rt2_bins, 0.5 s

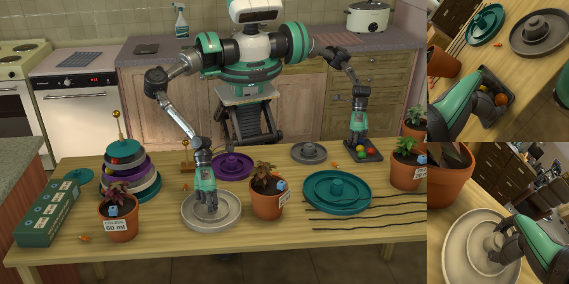R 590 -361 39, 0 -1 -100, 99 -15 0, 43, tips 15 15 124, 24 72 126, 6 74 125, -10 40 66, -21 39 59. L 364 359 30, -19 10 -98, -85 48 22, 28, tips 15 -23 125, 24 -66 126, 7 -66 125, -10 -40 65, -21 -39 59. Base. Camera 1609 -597 918, -83 21 -51, 27 96 -5

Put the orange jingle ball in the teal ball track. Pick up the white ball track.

0 128 128 128 128 128 128 185 129 137 126 127 123 126 128 123 127 128 128 124 128 128 125 139 109 167 122 124 93 223 128 126 128 128 130 128 127 130 128 128 128 125 128 128 125 128 128 128
